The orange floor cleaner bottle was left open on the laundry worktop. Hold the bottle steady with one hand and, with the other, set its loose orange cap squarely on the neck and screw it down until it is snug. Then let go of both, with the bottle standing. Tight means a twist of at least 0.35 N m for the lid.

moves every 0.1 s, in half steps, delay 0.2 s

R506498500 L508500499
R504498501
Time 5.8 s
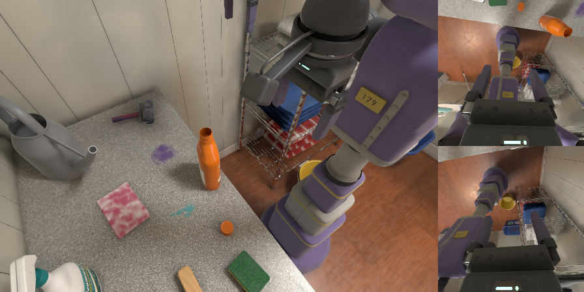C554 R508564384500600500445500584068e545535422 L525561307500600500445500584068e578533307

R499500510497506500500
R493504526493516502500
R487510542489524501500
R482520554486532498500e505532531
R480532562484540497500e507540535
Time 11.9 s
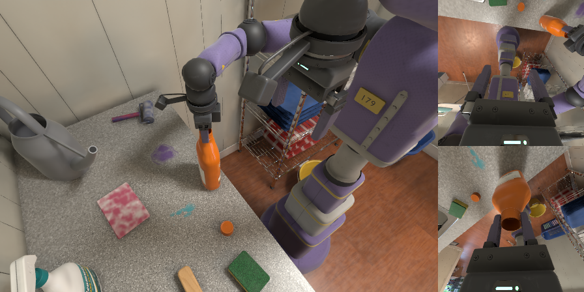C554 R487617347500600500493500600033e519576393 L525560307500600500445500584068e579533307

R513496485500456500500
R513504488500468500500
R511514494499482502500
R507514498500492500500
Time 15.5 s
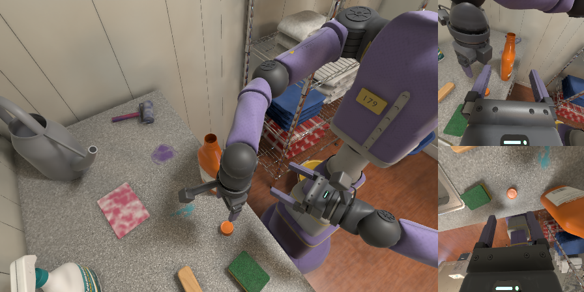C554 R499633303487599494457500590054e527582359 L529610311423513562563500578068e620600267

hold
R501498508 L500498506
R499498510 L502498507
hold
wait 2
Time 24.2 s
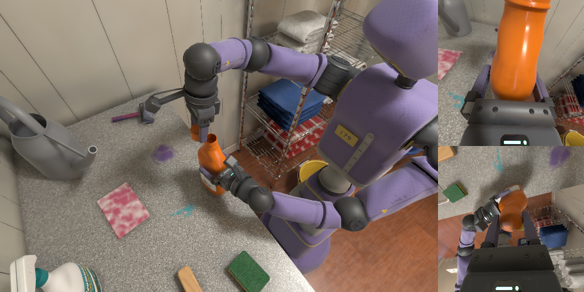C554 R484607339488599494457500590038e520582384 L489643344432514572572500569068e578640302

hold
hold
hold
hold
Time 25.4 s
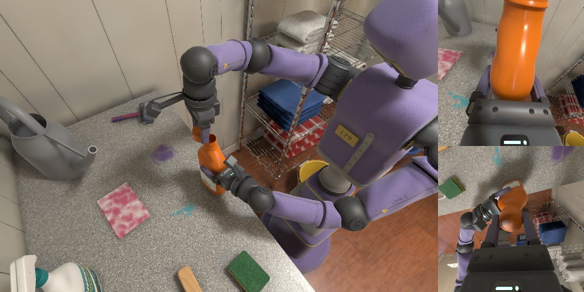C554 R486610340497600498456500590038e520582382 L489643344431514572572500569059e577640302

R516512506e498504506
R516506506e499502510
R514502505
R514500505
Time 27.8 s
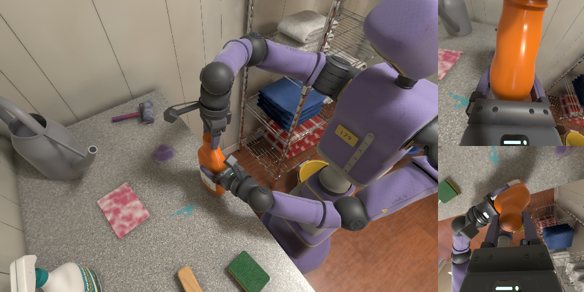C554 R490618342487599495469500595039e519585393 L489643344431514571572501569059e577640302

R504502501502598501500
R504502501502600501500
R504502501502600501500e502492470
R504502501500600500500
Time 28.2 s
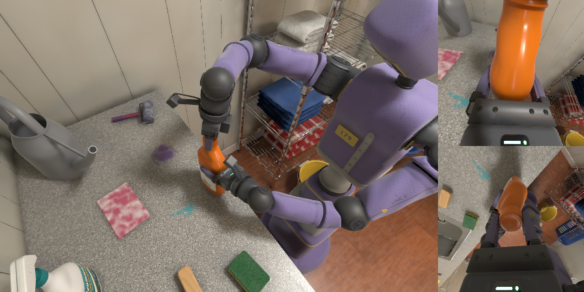C554 R490618342487599505536500593039e519584389 L489643344432514572572501569059e577640302

R506502502500600500500
R506502502503600500500
R504502501503600500500
R507502501501600498500e505490476
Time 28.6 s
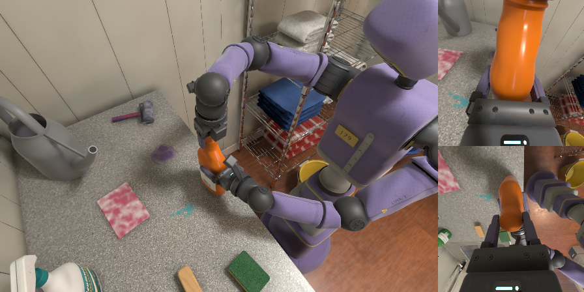C554 R490618342494599512591500542039e520583384 L489643344432514572572501569059e577640302

R507502501500600500500
R507502501501600498500
R506500500501598498500
R506500500500598500500
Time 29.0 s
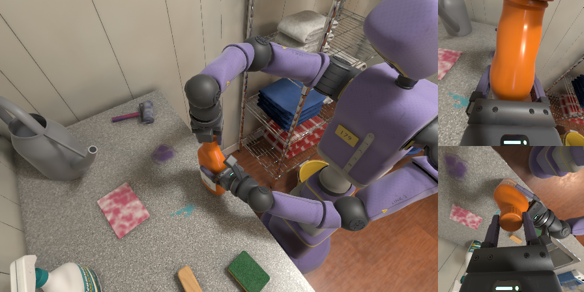C554 R490618342503599513597500477039e520581382 L489643344432514572572501569059e577640302

R507500501500600500500
R507500501500598500500
R507500498500598500500
R507500498498598499500
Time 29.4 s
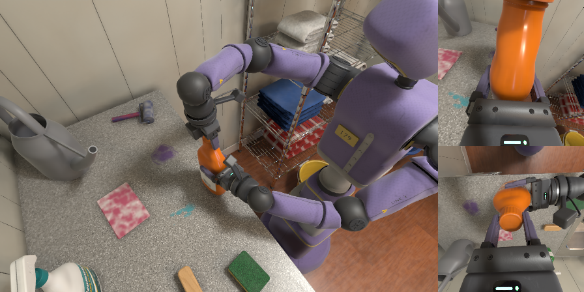C554 R490619342512599507546500411039e520581383 L489643344432514571572501569059e577640302

R506500500498598499500e501494514
R504500498498598499500
R504500498498598499500
R504500498498598499500
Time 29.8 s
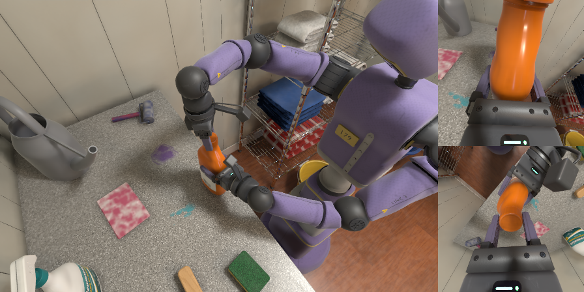C554 R490619342514599498482500402039e520580386 L489643344432514572572501569059e577640302

R504500498500594500500
R504500498500584500500
R504500498499562502500
R503500500499542502500
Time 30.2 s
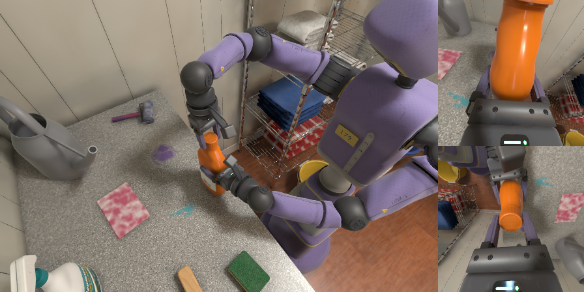C554 R490619342509599489421500439039e521579391 L489643344432514572573501569059e577640302

R503500500500524500500
hold
hold
R504500498500504500529 L503496500500494500510
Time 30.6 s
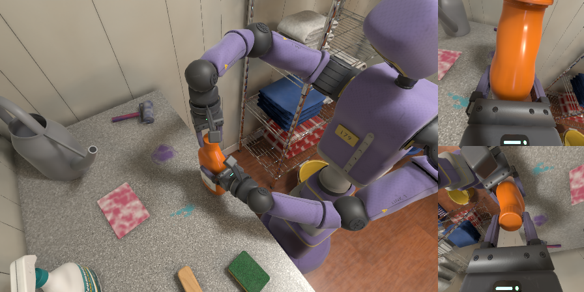C554 R490619342505599487406500466039e522578394 L489643344433514573574500567059e577640302

hold
hold
hold
R504498501 L506498500
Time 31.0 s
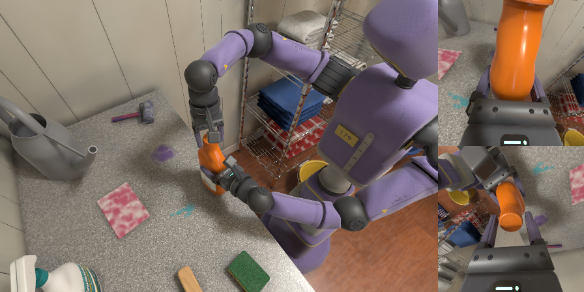C554 R490619342505599487406500467061e522578393 L489643344432514572573500568067e577640302

hold
R504498501 L507498498
R504488501 L515498489
R506472500 L527498476
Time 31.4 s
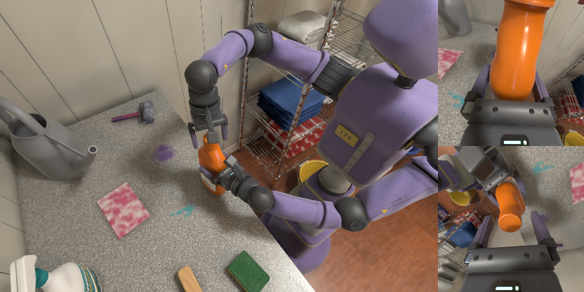C554 R490619342505599487405500468068e522578394 L489643344431514571572500569068e578640302

R506452500 L547496456
R506434500 L564496439
R507426498 L569498433e556514445
R506430500 L567498436
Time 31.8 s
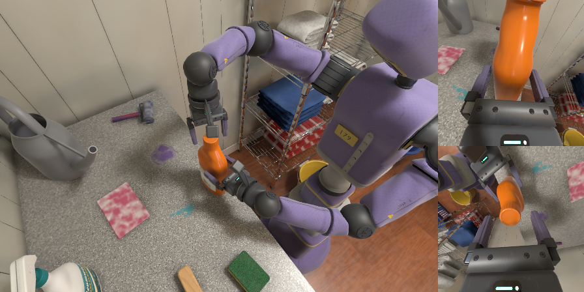C554 R490611342505599487405500468068e523575391 L496643336431514571572500570068e586644294

R503448500 L551498451502502501500
R503466500 L532498470
R503484503 L515498486
hold
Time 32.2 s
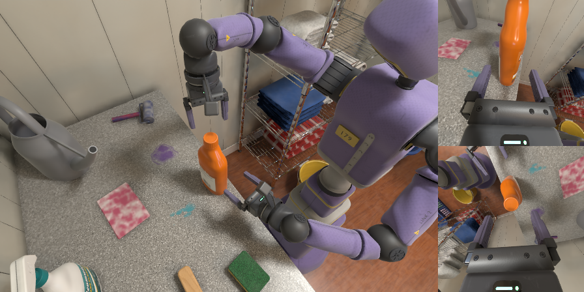C554 R490598342505599486405500468068e525571385 L508643324431514571572500569068e597646286

hold
hold
hold
hold
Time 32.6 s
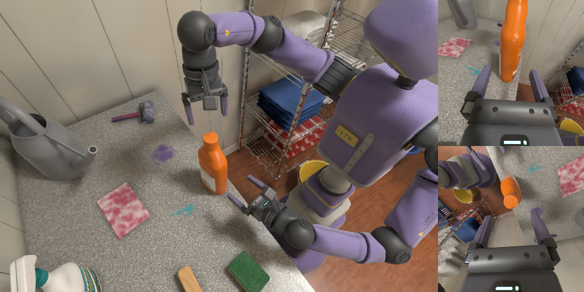C554 R490596342505599487405500468068e525570385 L509643323432514572572500569068e597646285

R507500498
hold
hold
hold
hold
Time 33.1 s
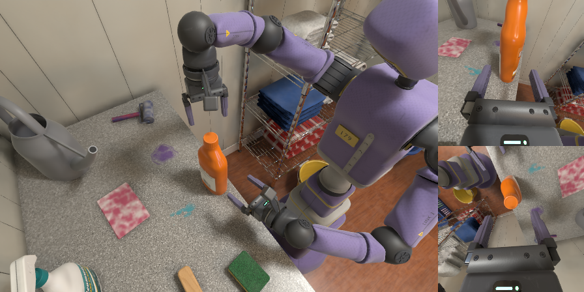C554 R490596342505599487405500468068e526570385 L509643323432514572572500569068e597646285

hold
hold
hold
hold
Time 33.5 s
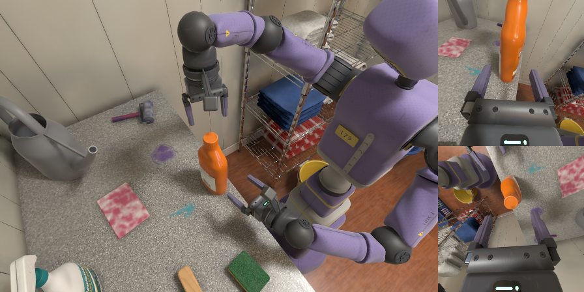C554 R490596342505599487405500468068e526570385 L509643323432514572572500569068e597646285

hold
hold
hold
hold
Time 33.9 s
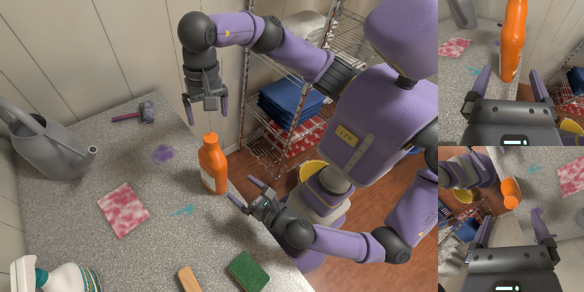C554 R490596342505599487405500468068e526570385 L509643323432514572572500569068e597646285

done
